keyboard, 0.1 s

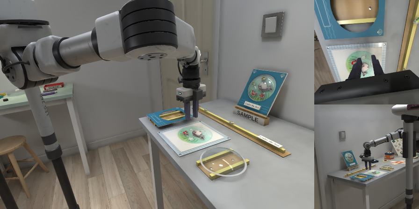R 115 299 665, 0 100 0, 84 0 54, 29. Base. Camera 357, -3 34 94, 100 8 0

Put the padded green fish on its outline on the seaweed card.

> d8 w12 e4
